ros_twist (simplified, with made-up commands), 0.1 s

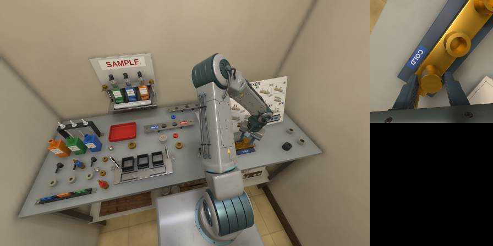R 374 -296 67, 0 0 -100, 76 65 0, 40. Base. Head -12 49. Camera 0 134 736, 65 -13 -75, -20 -98 0

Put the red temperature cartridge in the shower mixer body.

twist: {linear: {x: 0.000, y: 0.000, z: 0.029}, angular: {x: 0.00, y: 0.00, z: 0.00}}
gripper: {position: 0.046}
cmd_vel: {linear: {x: 0.000, y: 0.000}, angular: {z: 0.00}}
head: {pan: 0.00, tilt: 0.00}
